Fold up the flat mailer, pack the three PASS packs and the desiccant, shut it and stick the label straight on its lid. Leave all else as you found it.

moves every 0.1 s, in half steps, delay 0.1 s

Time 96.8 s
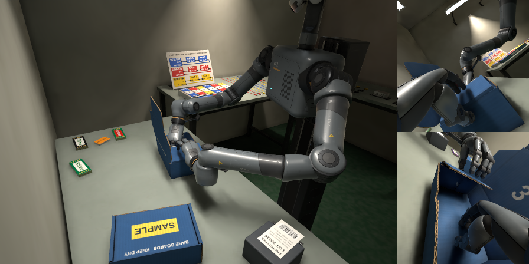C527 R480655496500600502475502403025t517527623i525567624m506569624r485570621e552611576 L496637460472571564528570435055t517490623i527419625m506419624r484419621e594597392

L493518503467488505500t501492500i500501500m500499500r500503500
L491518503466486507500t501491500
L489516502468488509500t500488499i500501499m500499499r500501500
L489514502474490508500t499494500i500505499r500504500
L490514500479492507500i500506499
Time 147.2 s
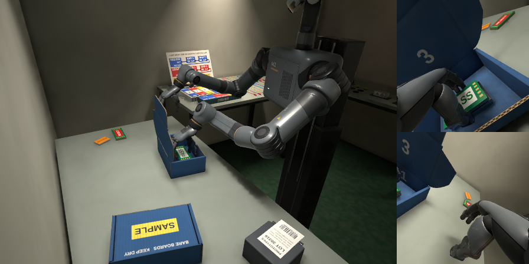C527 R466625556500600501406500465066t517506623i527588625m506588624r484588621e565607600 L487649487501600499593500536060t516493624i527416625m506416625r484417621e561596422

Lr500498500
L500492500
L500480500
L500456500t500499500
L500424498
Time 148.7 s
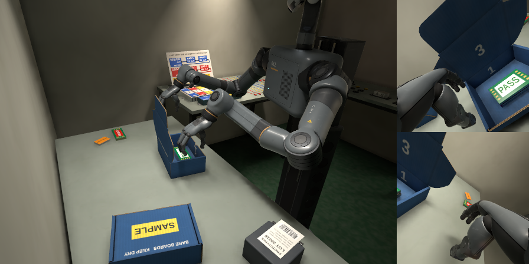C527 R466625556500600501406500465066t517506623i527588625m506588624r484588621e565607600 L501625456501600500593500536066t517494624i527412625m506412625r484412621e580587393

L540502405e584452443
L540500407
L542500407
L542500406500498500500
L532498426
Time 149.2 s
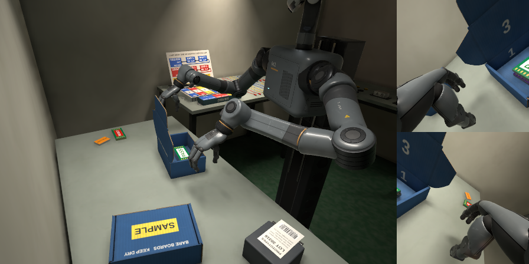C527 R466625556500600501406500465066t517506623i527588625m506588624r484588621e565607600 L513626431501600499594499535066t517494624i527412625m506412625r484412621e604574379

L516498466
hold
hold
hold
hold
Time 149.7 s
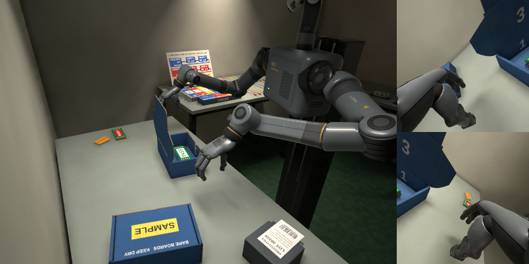C527 R466625556500600501406500465066t517506623i527588625m506588624r484588621e565607600 L517625421501600499593499536066t517494624i527412625m506412625r484412621e613566377

hold
B506500500
B516500500
B528500500
B538500499
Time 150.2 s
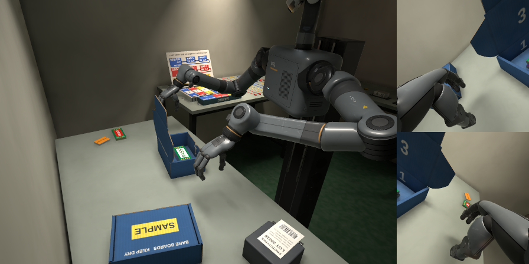C527 R464624555499600501406500465066t517506623i527588625m506588624r484588621e562607600 L515625421500600499593500536066t517494624i527412625m506412625r484412621e610566376

B547500499
B554500499
B561500499
L498502500 B565500499
B566500499
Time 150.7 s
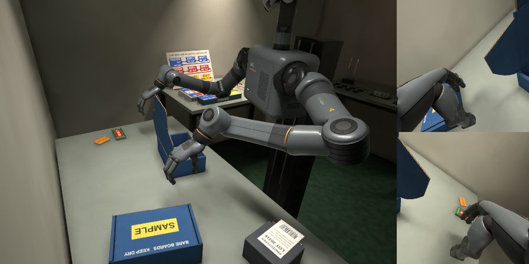C527 R438624549500600501406500465066t517506623i527588625m506588624r484588621e537607594 L489625415501600499593500536066t517494624i527412625m506412625r484412621e584566370

B565500499
B563500498
B559500498
B552500499
B544500499
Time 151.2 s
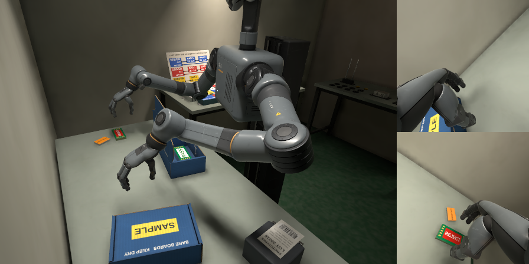C527 R404625542500600501406500466066t517506623i527588625m506588624r484588621e504607586 L454626407501600499594499535066t517494624i527412625m506412625r484412621e550566362

B533500499
B523500500
B511500500
hold
hold
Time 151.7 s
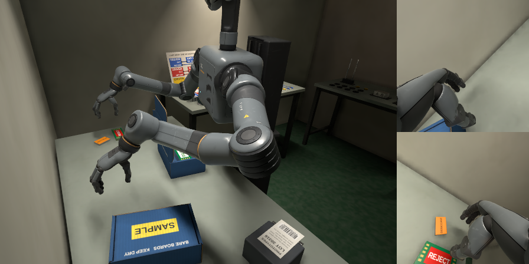C527 R388625539500600501406501466066t517506623i527588625m506588624r484588621e488607582 L438626404501600499594499535066t517494624i527412625m506412625r484412621e533566358

hold
hold
hold
hold
hold
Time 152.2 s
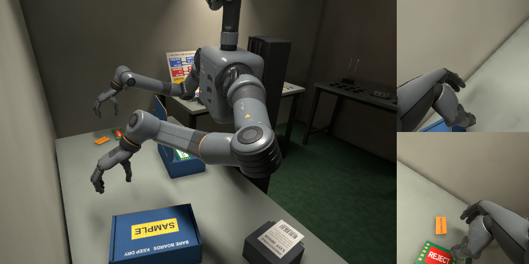C527 R388625539500600501406500466066t517506623i527588625m506588624r484588621e488607583 L438626404501600499594499535066t517494624i527412625m506412625r484412621e534566359

R500498498500502500500t500501500m500499500
R495500493500514500500i500499500r500499500
R490502486500528500500
R487502482500536500500
R487502480500536500500
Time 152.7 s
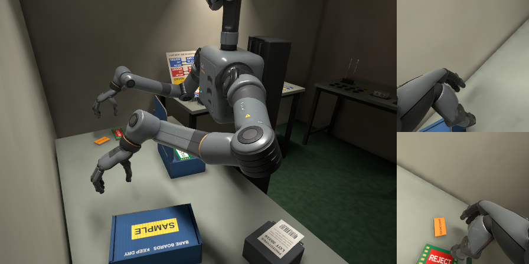C527 R387625537500600501403500476065t517506623i527587625m506587624r484588621e487608580 L438625404501600499594499535066t517494624i527412625m506412625r484412621e534566358

R489502480500536502500
R489504482500536502500
R487504482500536500500
R487502482502534500500
R487502482502534500500
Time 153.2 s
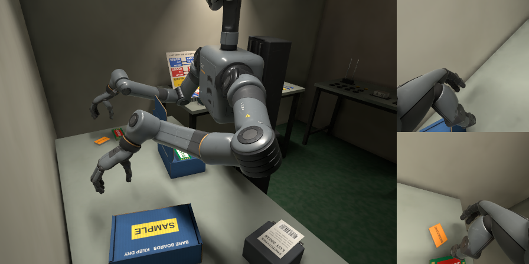C527 R384626532500600500401500511064t517506623i527587625m506587624r484587621e482611571 L438625404501600499594499535066t517494624i527412625m506412625r484412621e534566358

R489502482500534500500
R489504480500536500500
R489508482500534500500
R488518484500532500500
R490528486500526500500
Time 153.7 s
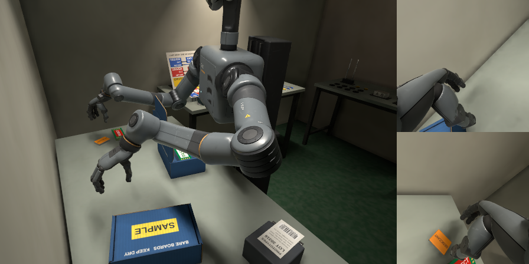C527 R381627527500600501410499543064t517506623i527587625m506587624r484587621e475613561 L438625404501600499594499535066t517494624i527412625m506412625r484412621e534566359

R495522491500516500500
R498510498
R500502500500502500500
hold
hold
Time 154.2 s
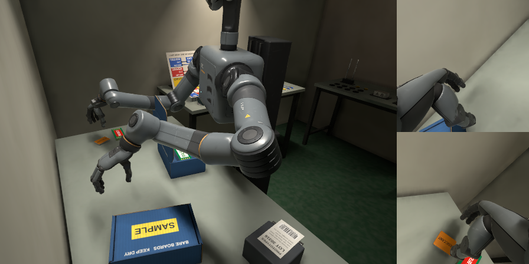C527 R379631525500600501416499555064t517506623i527587625m506587624r484587621e474613556 L438625404501600499594499535066t517494624i527412625m506412625r484412621e534566359

hold
Re495490519
Re485476542
R500500500e481464554
R502502498e479460553
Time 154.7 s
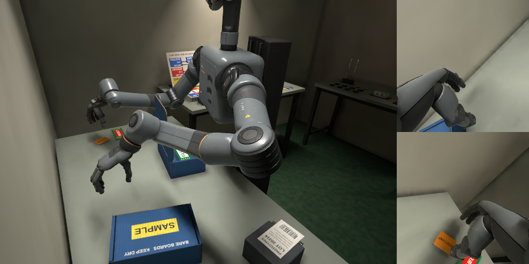C527 R379631525499600501416499555064t517506623i527587625m506587624r484587621e472611560 L438626404501600499594499535066t517494624i527412625m506412625r484412621e534566358

Re477454551
Re478452547
R500500500e482458536
Re491478519
hold
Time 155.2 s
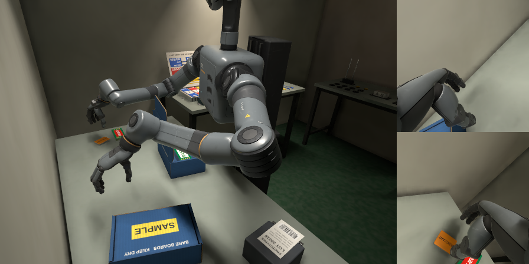C527 R379631525499600501416498555064t517506623i527587625m506587624r484587621e466599573 L438625404501600499594499535066t517494624i527412625m506412625r484412621e534566359

hold
hold
R502526500
R502554500
R502568498
R502566498500502500500
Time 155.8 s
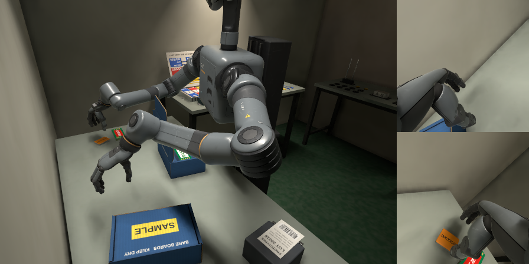C527 R380637525499600501416499555064t517506623i527587625m506587624r484587621e467600573 L438625404501600499594499535066t517494624i527412625m506412625r484412621e534566358

R504564499
R504562499500502500500
R502550498e505508495
R500534500
R500518500
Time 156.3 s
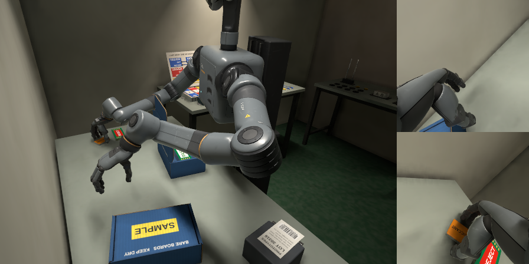C527 R380653525500600501417499556064t517506623i527587625m506587624r484587621e470604570 L438625404501600499594499535066t517494624i527412625m506412625r484412621e534566358

hold
hold
hold
R500500500t500506500i499495500m500494500r500495500
R500498500t500512500i499489500m500489500r501489500
Rt500512500i499488500m500488500r501488500
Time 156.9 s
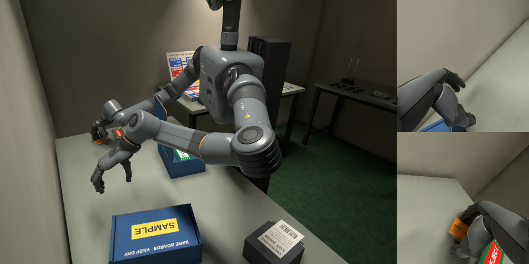C527 R380655525499600501417499556058t517509624i527584625m506584624r484584621e470604570 L438625404501600499594499535066t517494624i527412625m506412625r484412621e534566359

R500498502t500511500i499488500m500488500r501488500
Rt500509500i500495500m500495500r500494500
Rt500501500i500499500m500501500r500499500
Rt501508498i500497499m500501499r500498499
Rt501514497i500493498m500498499
Rt501515497i499492498m500496499
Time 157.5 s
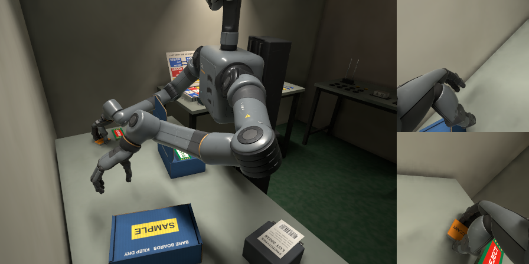C527 R380655525500600501417499556042t517517624i526575625m506576625r485574621e470604570 L438625404501600499594499535066t517494624i527412625m506412625r484412621e534566358

R500494500t500516497i499490498m500494499
R500466500
R500436500
R500412500
R500402500500498500500e482474513
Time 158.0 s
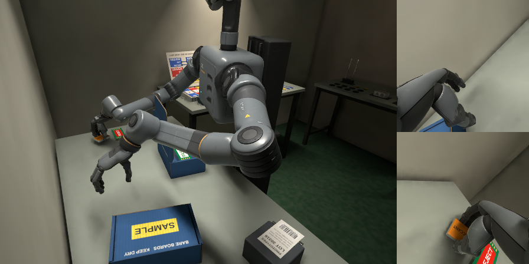C527 R380648525499600501417499556040t517518623i526574624m506574624r485574621e470603571 L438625404501600499594499535066t517494624i527412625m506412625r484412621e534566358

R503408505500488500500
R506424511500476498500
R509450518500468498500
R509472518500464500500
R509488518500464500500
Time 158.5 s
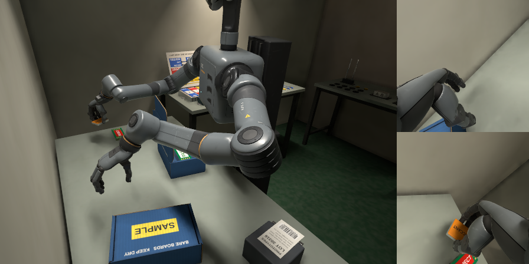C527 R381626527500600501409499542040t517518623i526574624m506574624r485574621e469596579 L438625404501600499594499535066t517494624i527412625m506412625r484412621e534566358

R509494518500464500500
R511496518500464500500
R511498518500464500500
R511500518498462500500
R509500518498462500500e524468536
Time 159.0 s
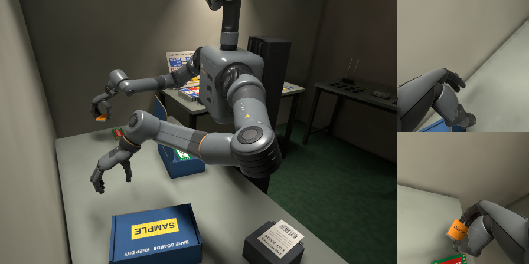C527 R384625532499600502400499509040t517518623i526574624m506574624r485574621e476591589 L438625404501600499594499535066t517494624i527412625m506412625r484412621e534566358

R509500518500464500500
R509500518500464500500
R511500518500464500500
R509500518500466500500
R506498511500480500500
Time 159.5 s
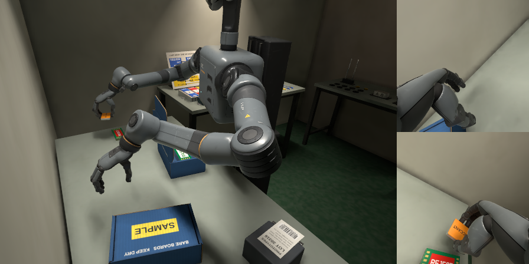C527 R386625536499600501404500474040t517518623i526574624m506574624r485574621e482583598 L438625404501600499594499535066t517494624i527412625m506412625r484412621e534566358

hold
hold
hold
B497500500
B490500500
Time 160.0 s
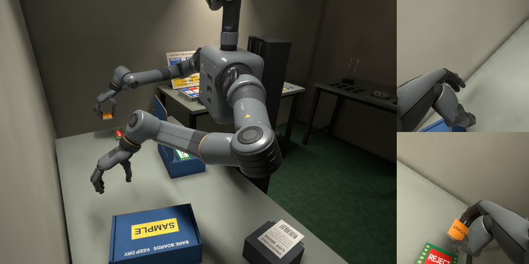C527 R387625538499600501406500465040t517518623i526574624m506574624r485574621e483581600 L438625404501600499594499535066t517494624i527412625m506412625r484412621e534566358

B478500500
B467500500
R508494501 B457500500
B449500501
B442500501
